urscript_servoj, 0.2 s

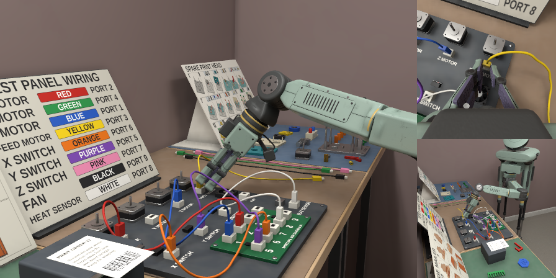R joints -41 92 80 106 -68 -72 -47, 839 -149 895, 57 -21 -80, -35 -94 1, 15. Torso joints 597. Base. Camera 1065 800 1199, -23 -95 -22, -97 23 0
servoj([-0.7200, 1.5991, 1.4000, 1.8478, -1.1869, -1.2626, -0.8204])
rq_move(223)
set_torso([0.597])
set_base([0.000, 0.000, 0.0000])

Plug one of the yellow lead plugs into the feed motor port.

servoj([-0.7151, 1.6010, 1.3984, 1.8390, -1.1998, -1.2704, -0.8129])
rq_move(239)
set_base([0.000, 0.000, 0.0002])
